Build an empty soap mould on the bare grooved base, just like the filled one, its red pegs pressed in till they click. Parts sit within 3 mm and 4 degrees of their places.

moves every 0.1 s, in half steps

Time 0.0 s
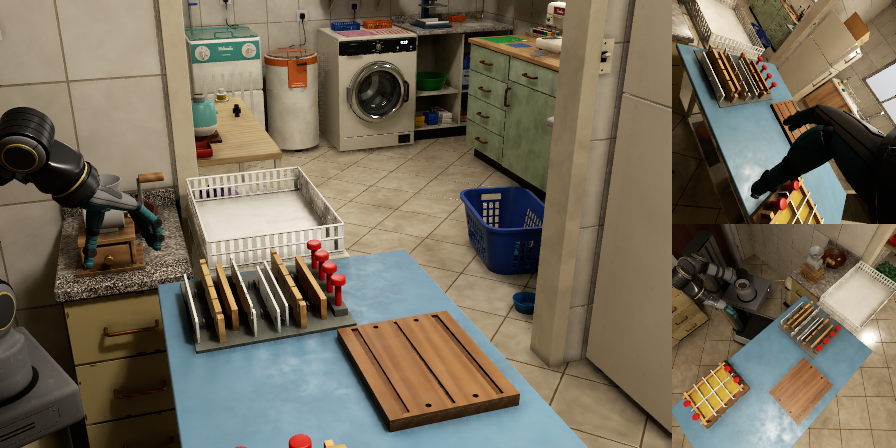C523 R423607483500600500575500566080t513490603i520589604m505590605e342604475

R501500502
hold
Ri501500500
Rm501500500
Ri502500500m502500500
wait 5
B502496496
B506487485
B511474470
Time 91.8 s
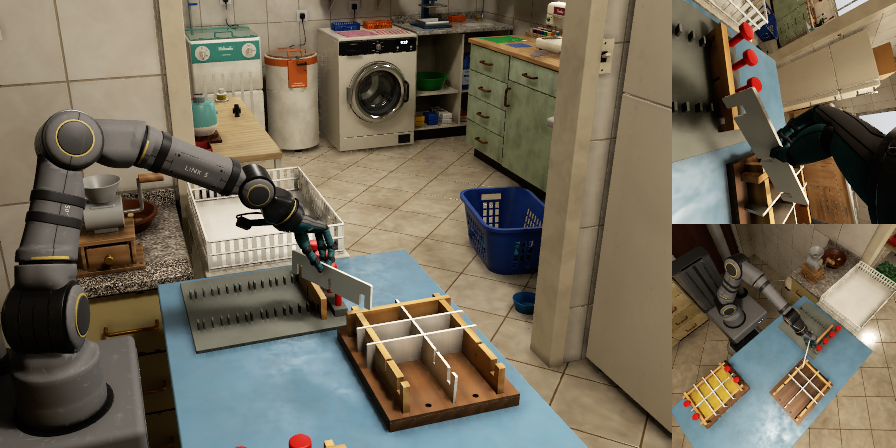C523 R494651557529594481562497579001t513533605i520547606m505546605e399577516

R578494416501450497500e594478412
R580492415501450497500
R577496414501450497500
R579498414501450497500
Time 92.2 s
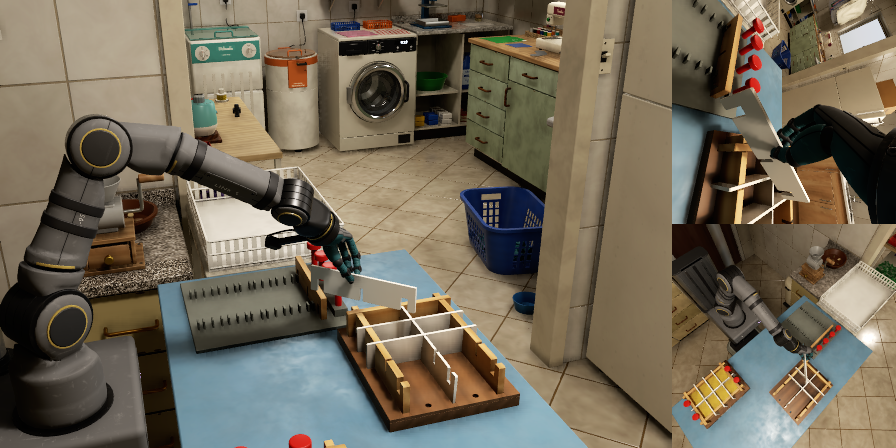C523 R507650544535593490537496593001t512533604i520547606m506546605e414575504

R578500412501450497500
R575500411502450499500
R573500412500452500500
R573500410499452498500
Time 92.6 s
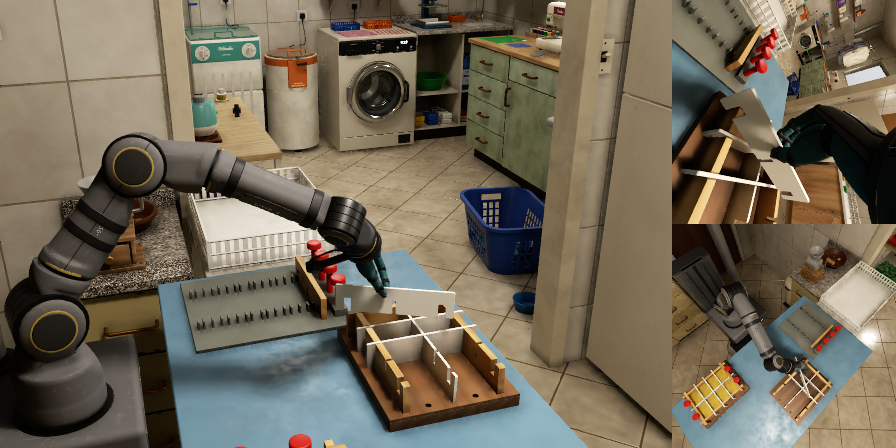C523 R519650532536593500512496599001t512533604i520547606m506547605e428581500

R573502410499452498500
R571506411499452498500
R566514416499454498500
R551528433499462498500
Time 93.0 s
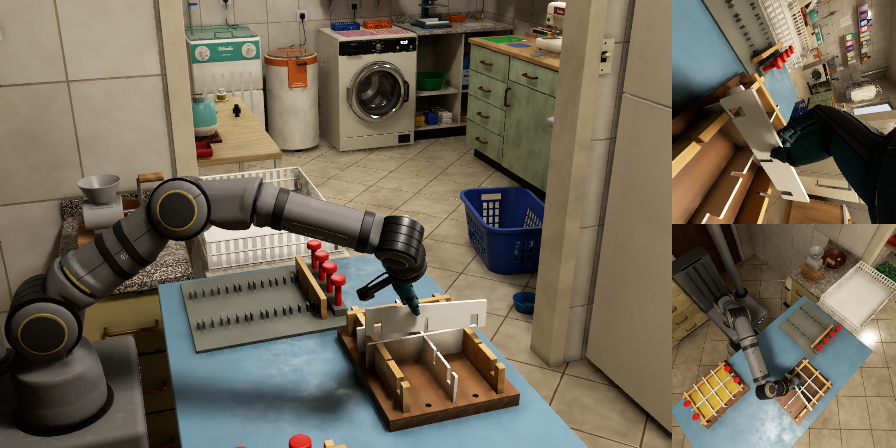C523 R533652515536593510480497598001t512533604i520547606m506547605e445595493

R534538453502470499500
R517530476
R508516489t500507498
hold
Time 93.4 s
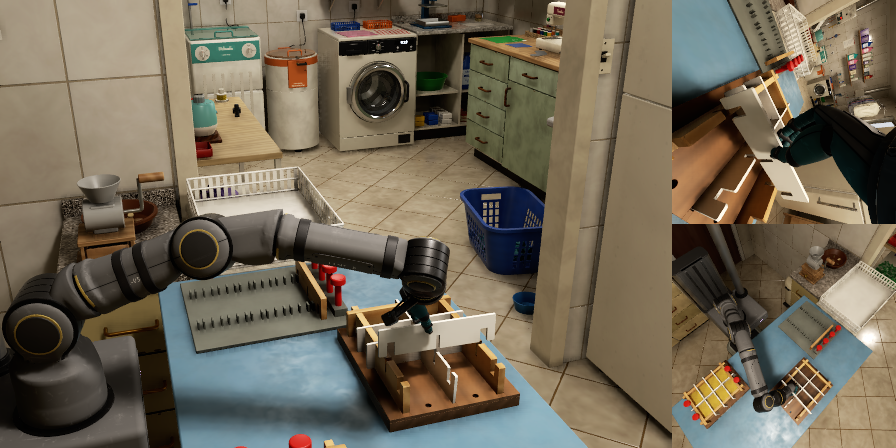C523 R536656511534593515470496595001t512533605i520547605m506546605e453607487

R500498500499500498500
hold
R500498500
hold
hold
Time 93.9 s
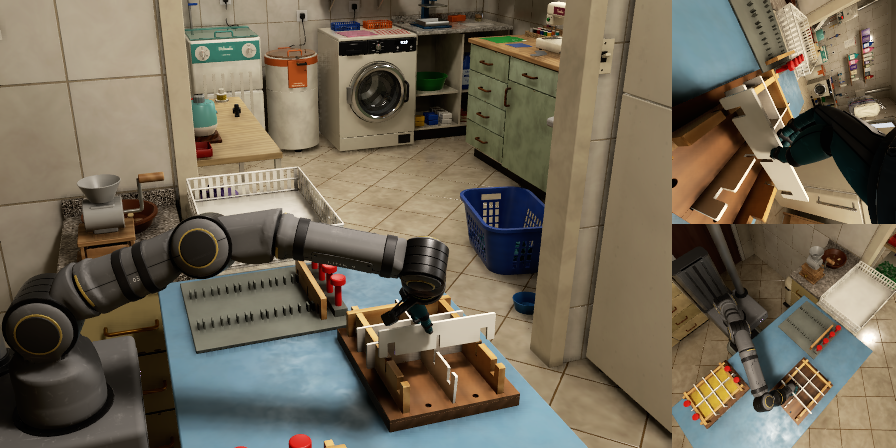C523 R536656511535593514470497595001t512533605i520547605m506546605e452607487

hold
R498500501
hold
hold
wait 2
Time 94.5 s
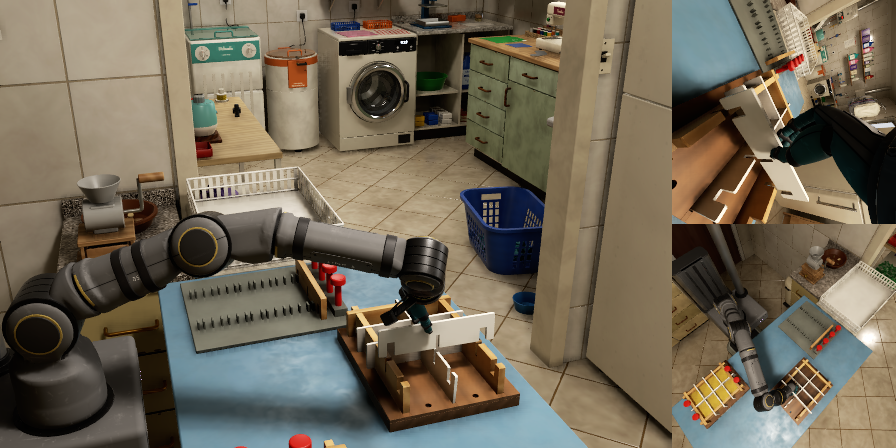C523 R536656511535593514470497595001t512533605i520547605m506546605e452607487

R499500498505498502500
R496502497508496503500
R496510497508496503500
R497516499
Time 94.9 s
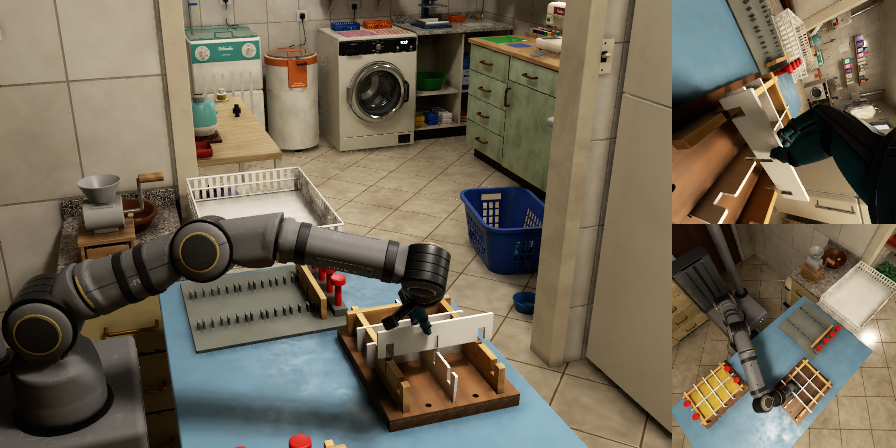C523 R535657511534592518468493595001t512533605i520547605m506546605e453608486

R500524500
R500528500
R500528500
R499524498
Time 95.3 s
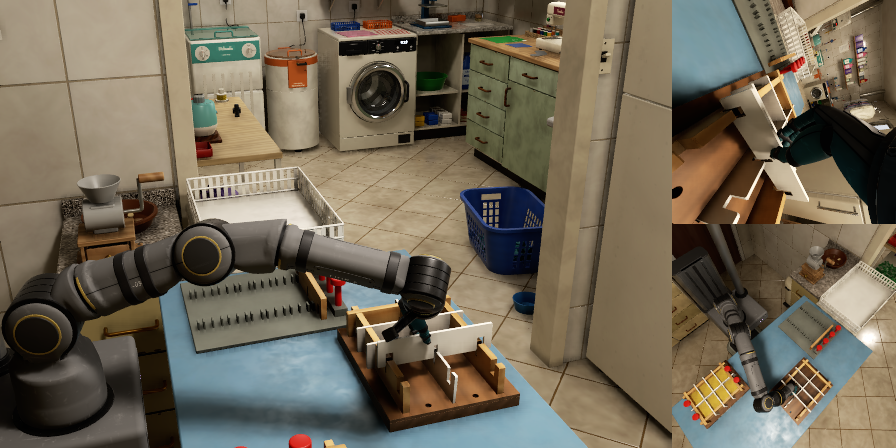C523 R535662511533592518468493595001t512533605i520547605m506546605e453609486

hold
hold
hold
hold
R500504500
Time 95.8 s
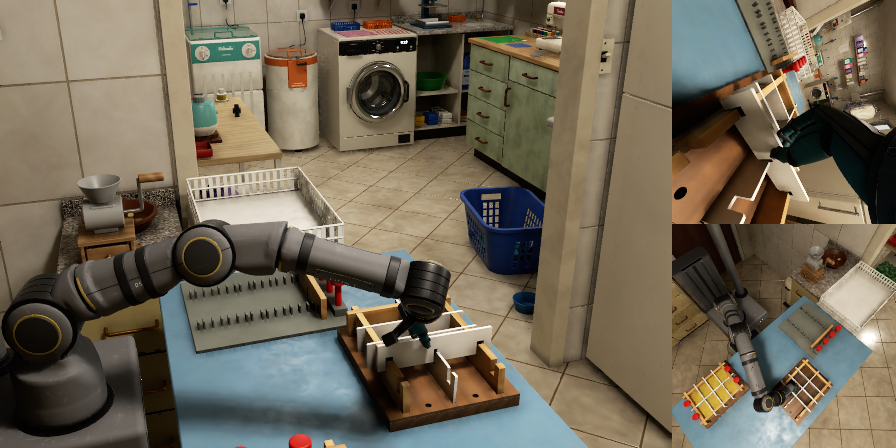C523 R535663511533592518468493595001t512533605i520547605m506546605e454610486

R502510499502500499500
R502518499
R501520497
R499522498t501508498i500496498
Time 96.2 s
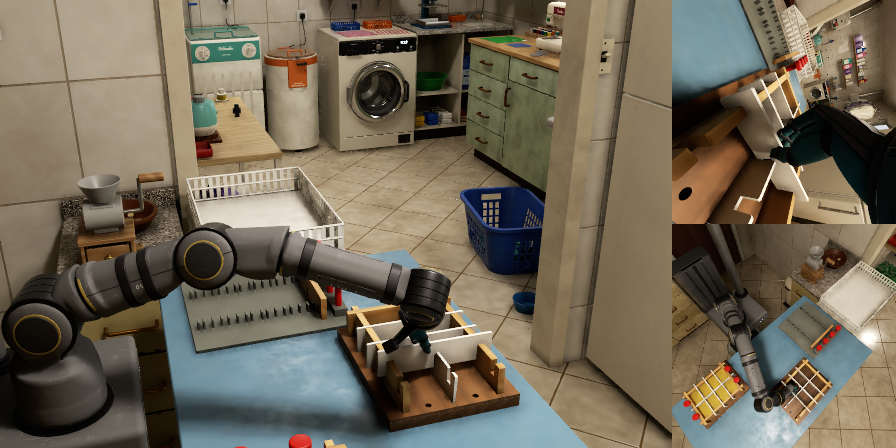C523 R535666511534592519468492595001t512533605i520547605m506546605e454611486

R500524500e504510507
R500524500e504512507
R500524500
hold
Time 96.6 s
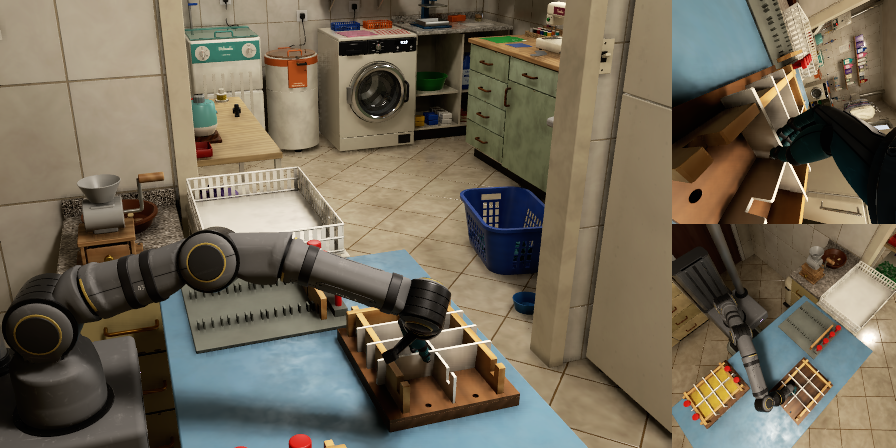C523 R535671511534592519468492595001t513533605i520547605m506546605e455613487

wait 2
R500502500t501506498i499497499
Rt500502500i500499500m500499500
Rt500499500i500501500m500501500
Rt500499500i500501500m500502500
Rt500498500i500502500m500502500
Rt500498500i500503500m500503500
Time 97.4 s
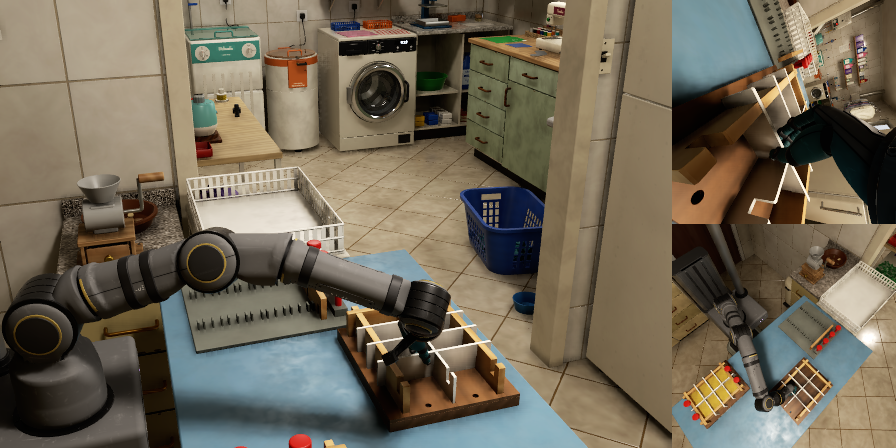C523 R535671511534592519468492595004t512531605i520548605m506548605e455613487

Rt500493500i500506500m500505500
Rt500489499i500511500m500510500
Rt500485499i500515500m500514500
Rt500485499i500516500m500515500
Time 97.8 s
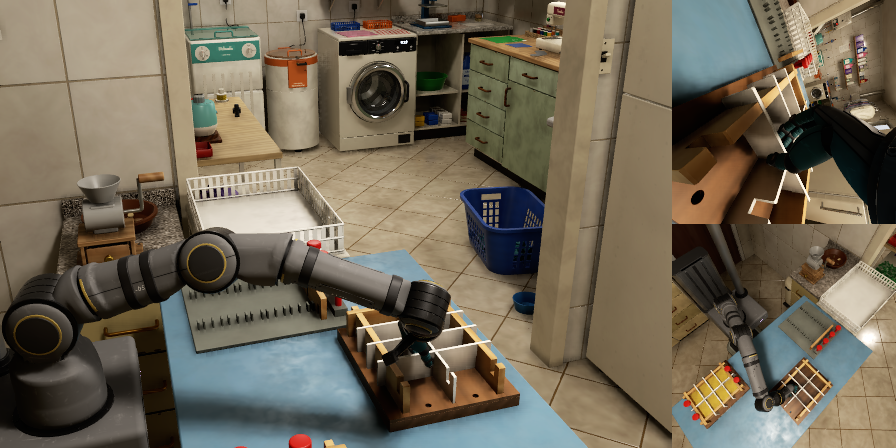C523 R535671511534592519468492595024t512521605i520558605m506557606e455613487

Ri500510500
hold
hold
hold
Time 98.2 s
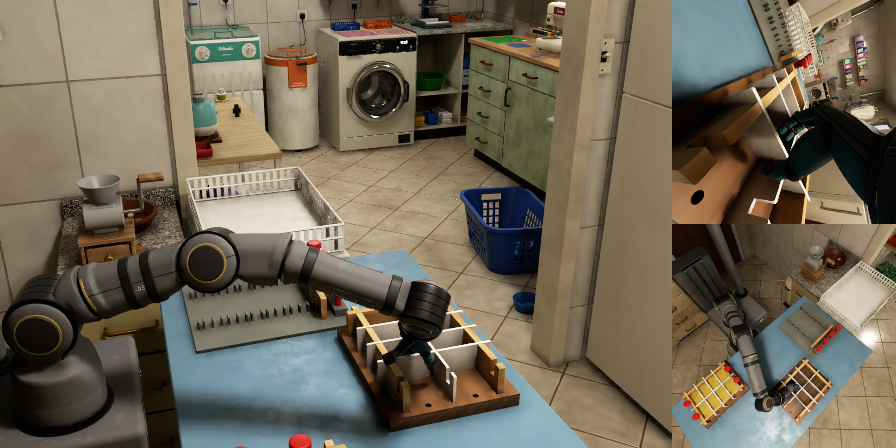C523 R535671511534592519468492595044t512511604i521568605m506568606e455613487

R500494500
R497464504
R493434513501504502500
R483430536502516504500
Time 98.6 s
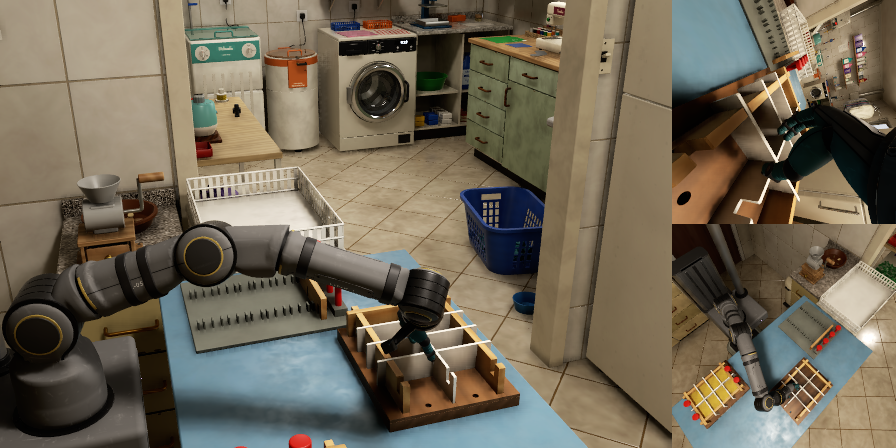C523 R535665512534592519470492595044t512511604i521568605m506568605e454610487

R471450560502530508500
R463474576503540510500
R459488582504544512500
R460496579505544513500
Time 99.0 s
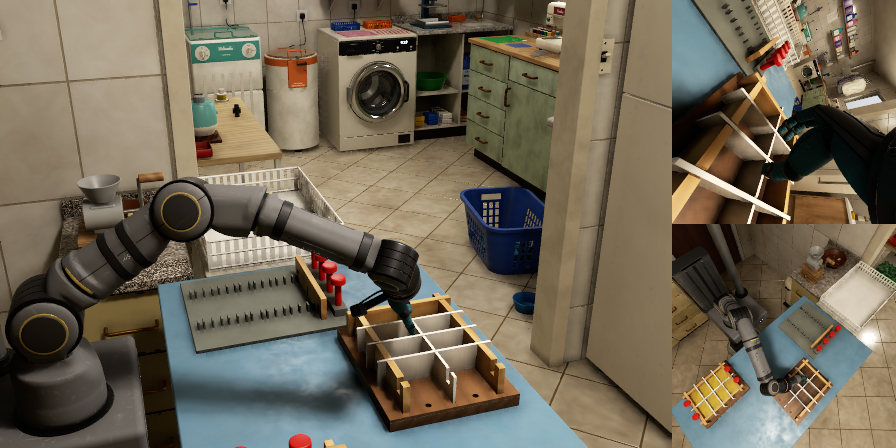C523 R529660525532594513492489599044t512511604i521568605m506568605e445596494

R460500579505544513500e445448547
R462500579504544512500e445456547
R462498579504546512500
R462498579502546512500
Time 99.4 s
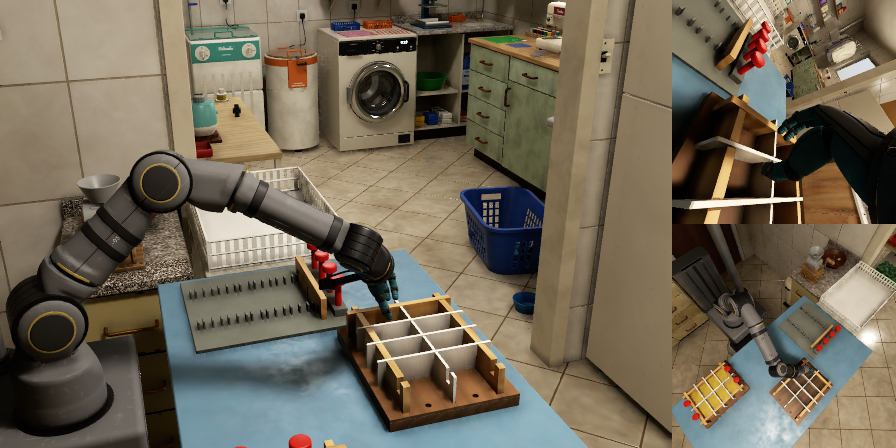C523 R522660538528596507520487597044t512511604i520568605m506568605e436588502

R462498579504546512500
R462498579504544512500
R462498579504544512500
R463498580504544512500
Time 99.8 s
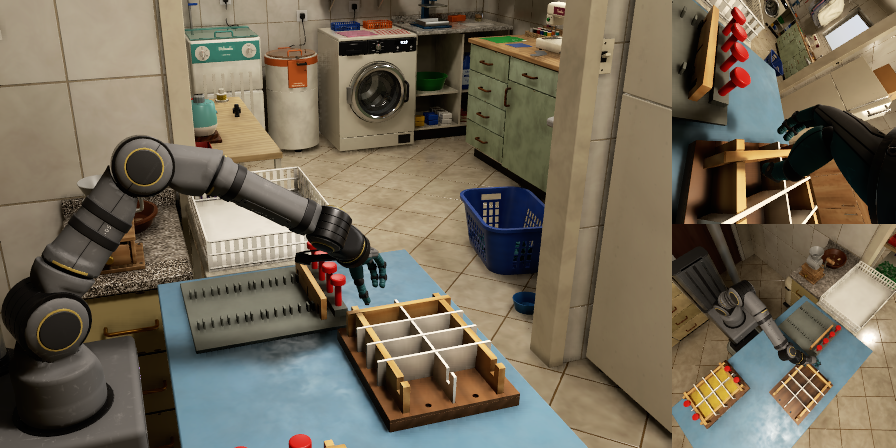C523 R515660552522598502546488588044t512511604i520568605m506568605e427584508

R463498580504544512500
R464500578504544512500
R464500578504544512500
R464500578504546512500
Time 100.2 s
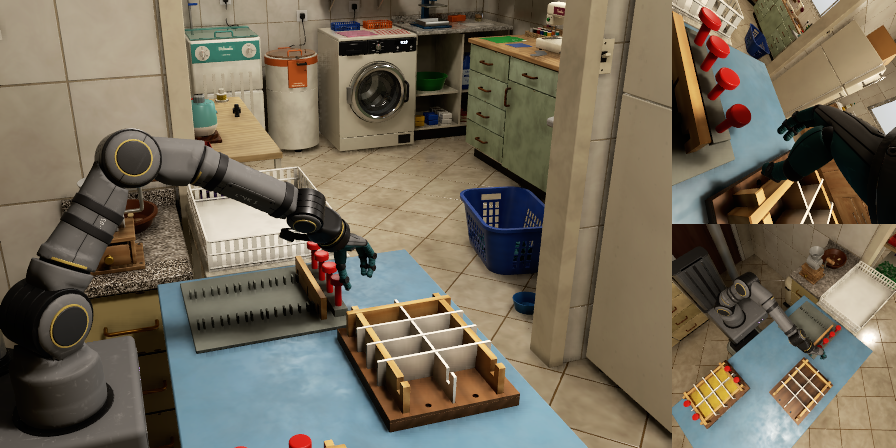C523 R508660565515599499568490573044t512511604i520568605m506568605e420584516

R465498579504546512500
R463498580504546512500e436552590
R464498578504546512500e437562587
R464498578504544512500
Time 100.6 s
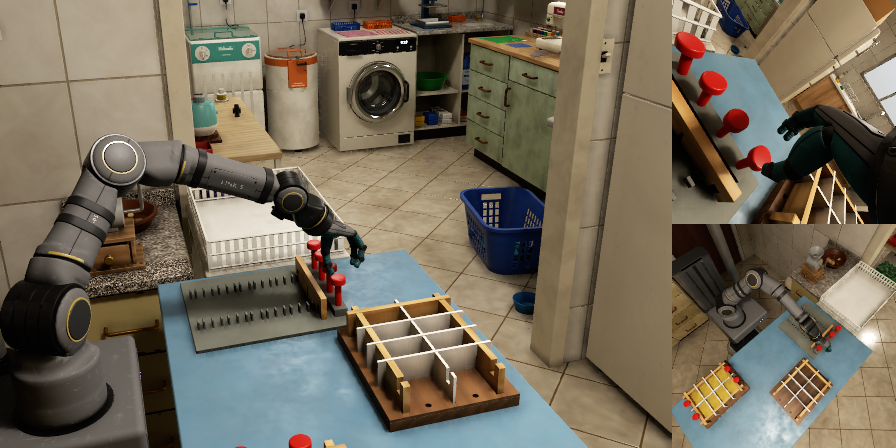C523 R501660578507600498585495552044t512511604i520568605m506568605e409591530

R465496575503544510500
R469498566503538510500
R473500552504532507500
R484502531503520505500
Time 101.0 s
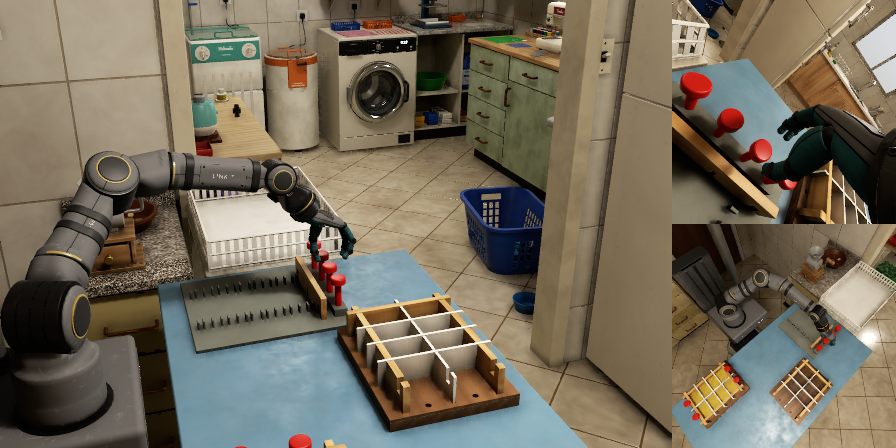C523 R495660590502600499595499532044t512511604i520568605m506568605e404602540

hold
hold
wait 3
R503498496
hold
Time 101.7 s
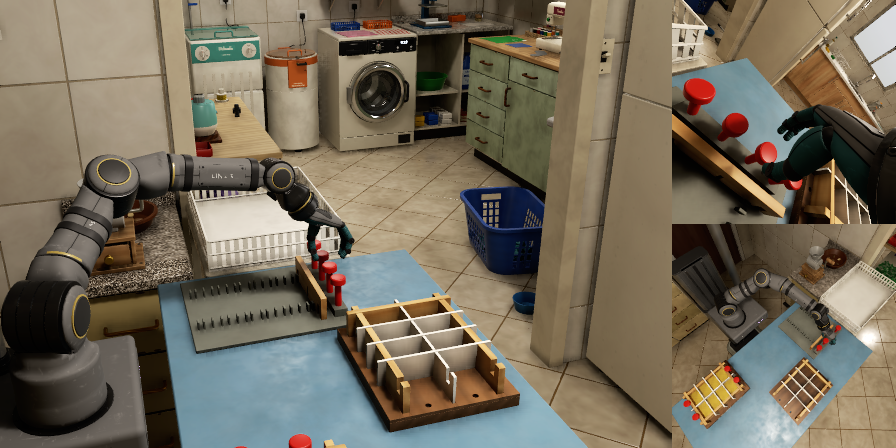C523 R495660591501600499595500530044t512511604i520568605m506568605e403604540

R504498495
hold
hold
hold
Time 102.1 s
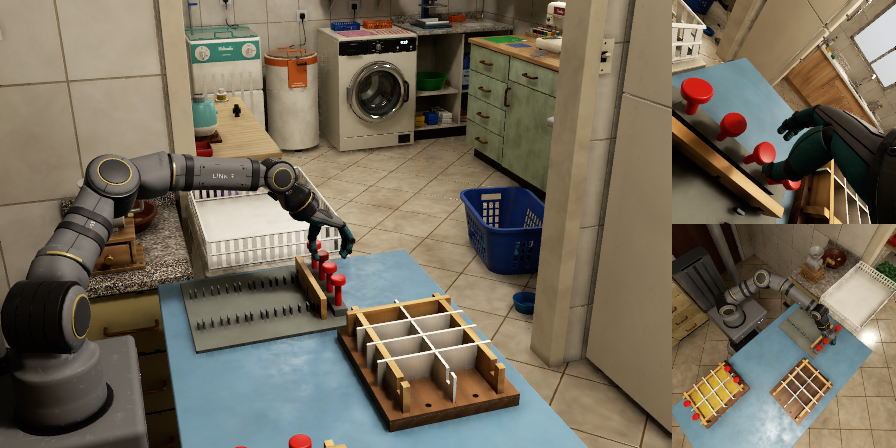C523 R495660590501600499595500530044t512511604i520568605m506568605e404604540

R502512499503502501500
R502526499504502503500
R501534497
R501530497
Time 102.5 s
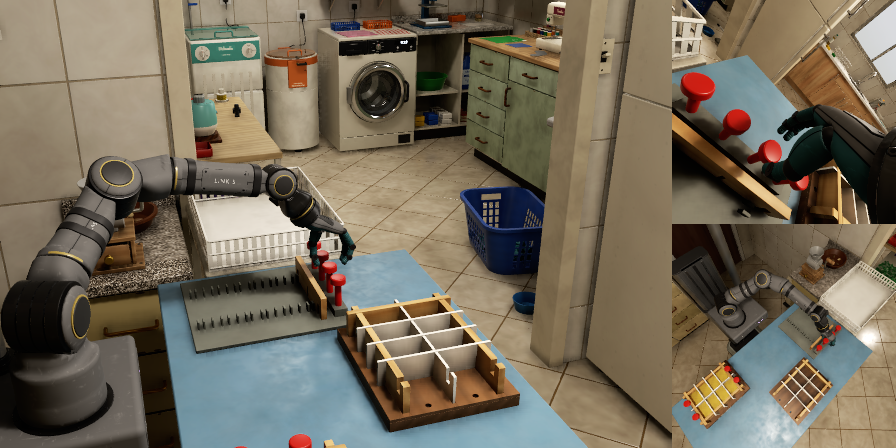C523 R495664590500600500596500529044t512511604i520568605m506568605e404604541

R501520497
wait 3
R499498498
hold
Rt500506500i499495500m500495500
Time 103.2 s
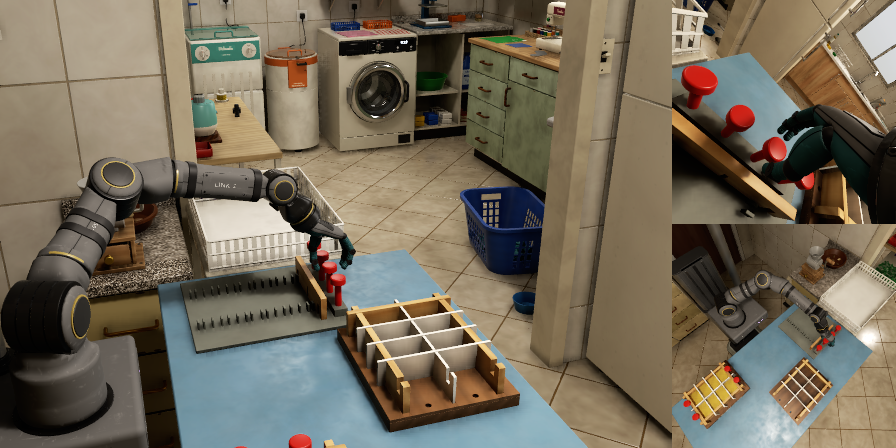C523 R495666590500600500596500529044t512511604i520568605m506568605e404605541

hold
Ri500495500m500495500
Rt500504500i500495500m500494500
Rt500504500i500495500m500494500
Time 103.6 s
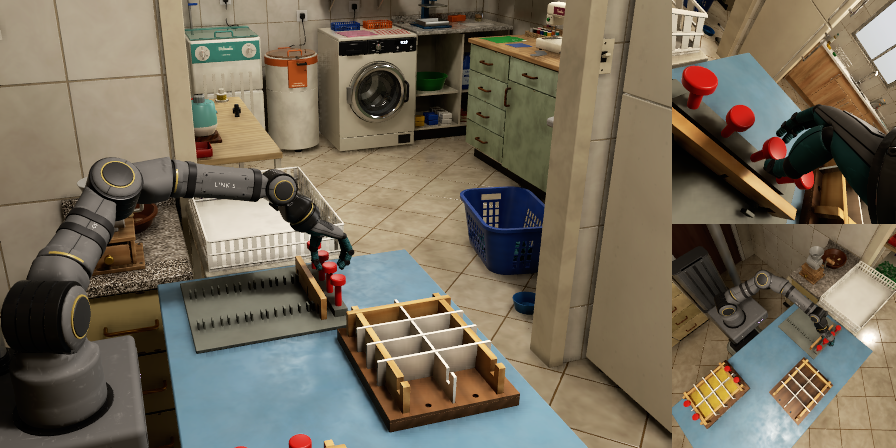C523 R495666590500600500596500529033t512516604i520562605m506562606e404605541

Ri500495500m500494500
Rt500504500i500495500m500494500
Rt500499500i500495500m500500499
Rt501505499i500499500m499498499
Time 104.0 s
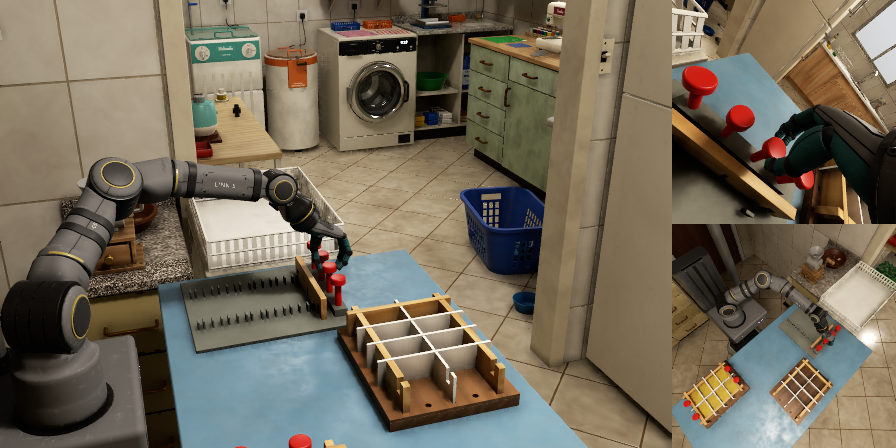C523 R495666590500600500596500529028t512517605i520558606m506557606e404605541

Rt501511498i499498499m499496498
Rt501516497i499496499m499493498
Rt501514497i499494498
R502490499i499492498m500492498
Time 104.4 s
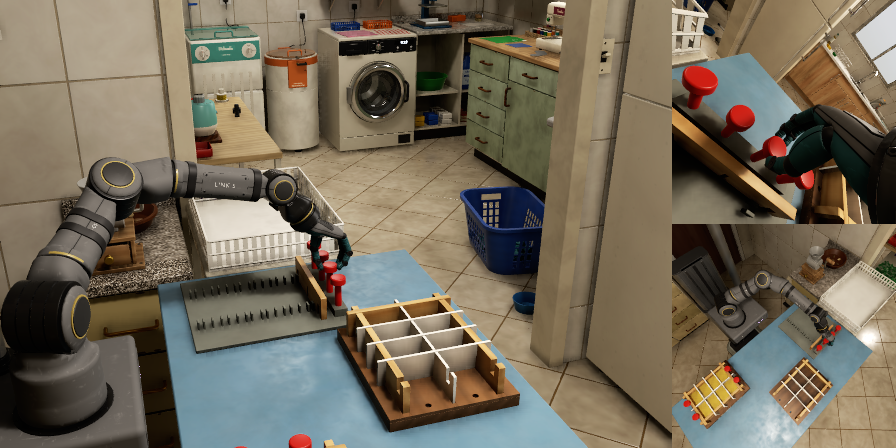C523 R495666590500600500596500529025t513520604i520559605m505557605e404605541

R502476499t501513497
R502450499
R501424497
R506406486e502472483
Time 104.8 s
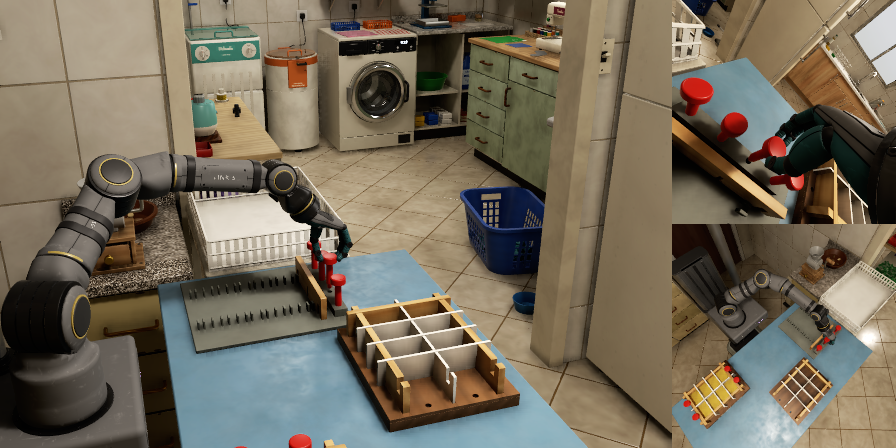C523 R495660590500600500596500529025t513519604i520558605m505556605e404603540

R518398466e509466477
R536412439e515464472
R551436412e522462468
R561464396
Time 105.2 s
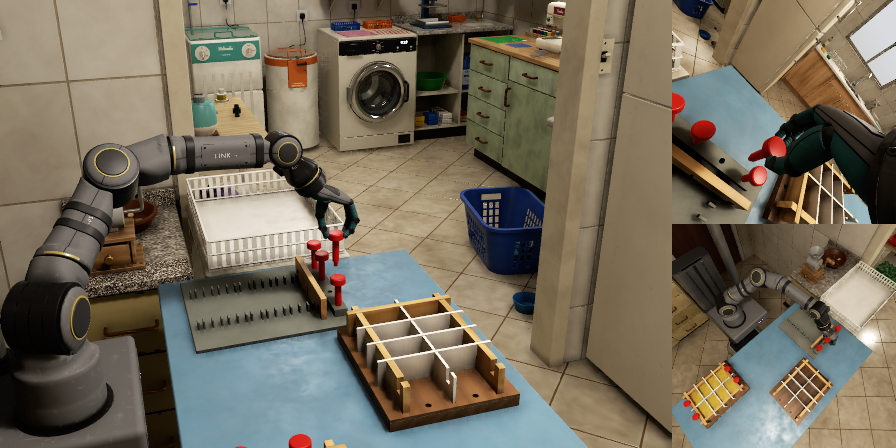C523 R500644582500600501596500529025t513519604i520558605m505556605e406597535

R565482387
R564498385497500499500
R565510387
R556534401
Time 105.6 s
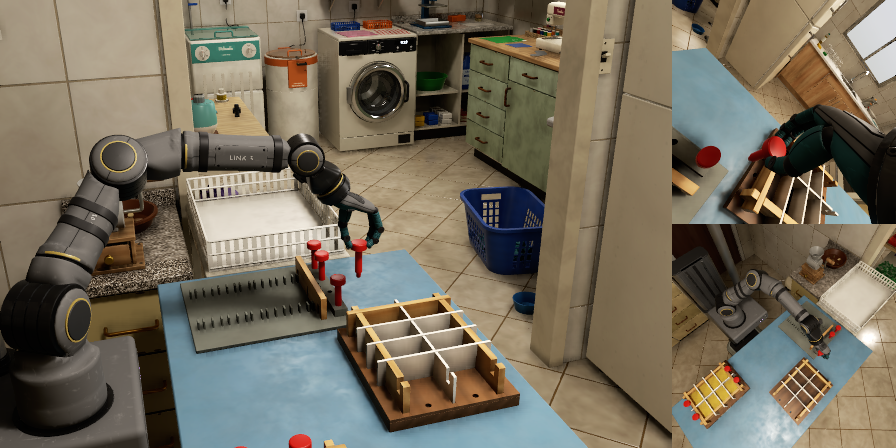C523 R511643563500600500596500529025t513519604i520558605m505556605e412592529

R542564426
R524584456e523514501
R509586479
R505564493t500513496
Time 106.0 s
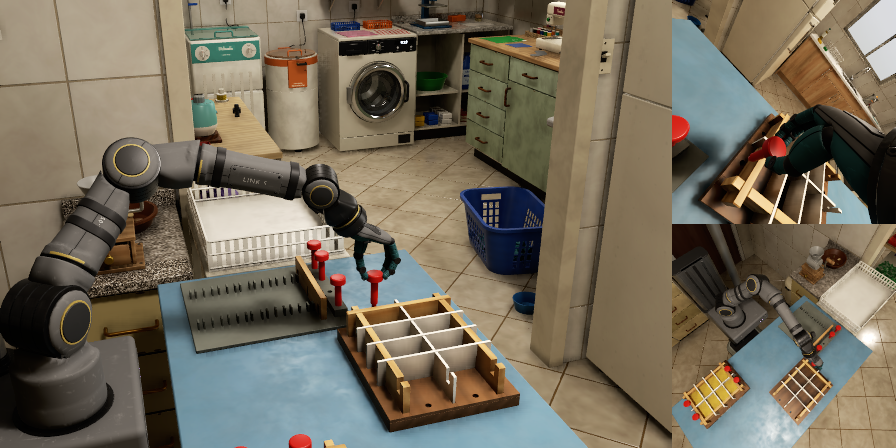C523 R517655554500600499596500529025t513519604i520558605m505556605e417593528

R501536497
hold
hold
hold
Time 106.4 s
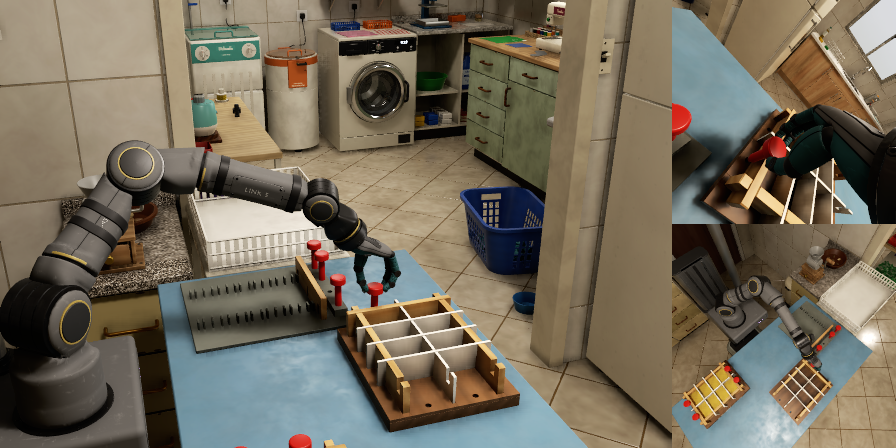C523 R517660554500600499596500529025t512519604i520558605m505556605e418594529

hold
R503506496503500496500
R503514496503500494500
R502518495503500494500
R501518497
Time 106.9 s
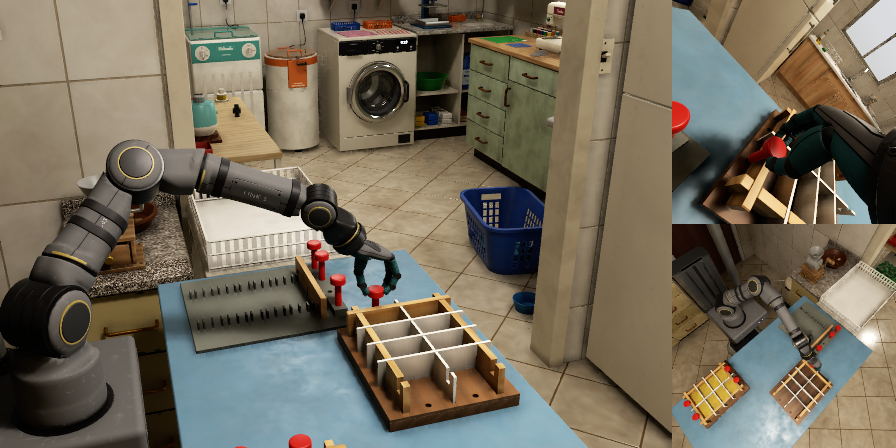C523 R517662553503600501596497529025t512519604i520558605m505556605e418594528

R501518497
R502518499
R502518499
R502516499
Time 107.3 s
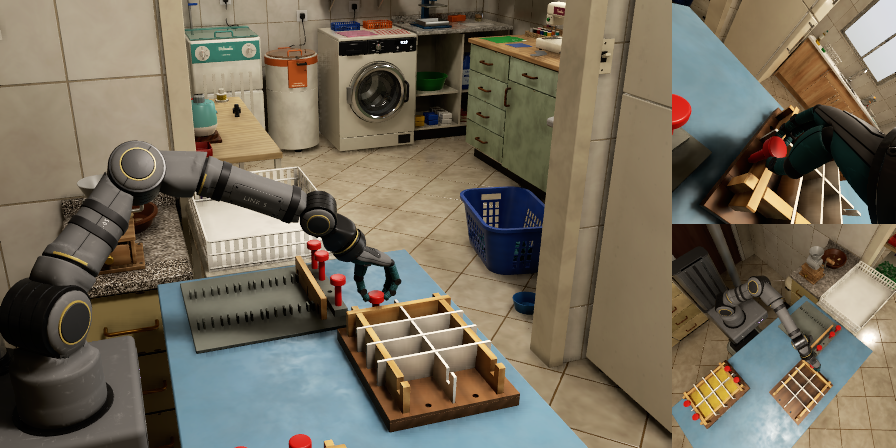C523 R517664553503600501596496529025t512519604i520558605m505556605e419594528

hold
hold
R499506498500500500500
hold
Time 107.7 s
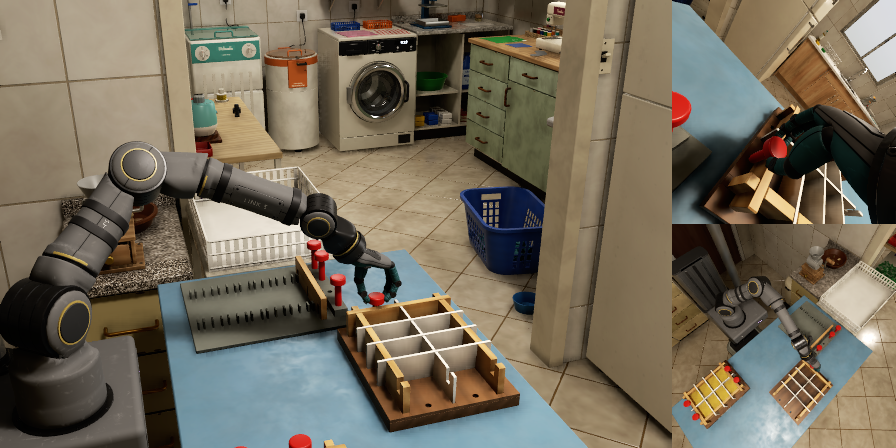C523 R518665553504600501596496529025t512519604i520558605m505556605e419594528

hold
R500510500
R500512500
hold
